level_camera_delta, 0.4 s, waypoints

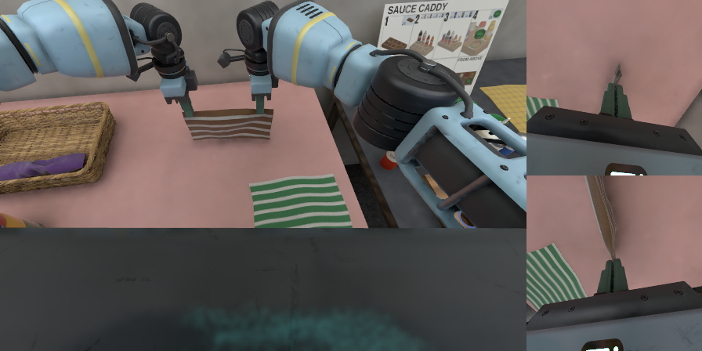R -9 418 462, -1 100 -1, -7 1 100, 2. L -209 416 448, 0 100 0, -7 0 100, 2. Base. Head 0 60. Camera 1351, 0 87 50, 100 0 0

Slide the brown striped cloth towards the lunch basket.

R508577408523500501502 L508577409524499501501
